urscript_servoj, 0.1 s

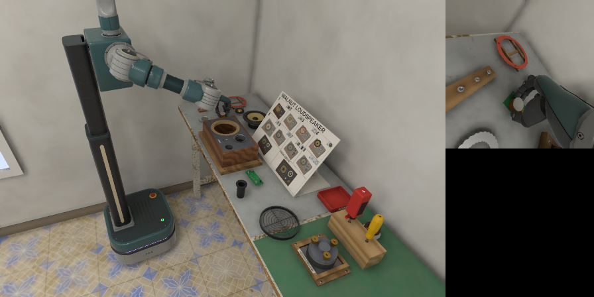R joints 66 25 -97 91 28 -65 72, 573 0 25, 2 -14 -99, 98 19 0, 28, tips 15 24 124, 24 67 125, 6 68 125, -10 40 66, -22 39 60. Torso joints 771. Base. Camera -82 -1285 898, 36 70 -62, 90 -44 3
servoj([1.1512, 0.4314, -1.6976, 1.5888, 0.4814, -1.1420, 1.2491])
rq_move(180)
set_thumb([0.015, 0.024, 0.124])
set_index([0.024, 0.067, 0.125])
set_middle([0.006, 0.068, 0.125])
set_ring([-0.010, 0.040, 0.066])
set_little([-0.022, 0.039, 0.060])
set_torso([0.771])
set_base([0.000, 0.000, 0.0000])

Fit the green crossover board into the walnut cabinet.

rq_move(186)
set_index([0.024, 0.062, 0.125])
set_middle([0.006, 0.070, 0.125])
set_ring([-0.010, 0.041, 0.066])
set_little([-0.021, 0.039, 0.060])
set_base([0.000, 0.000, 0.0001])
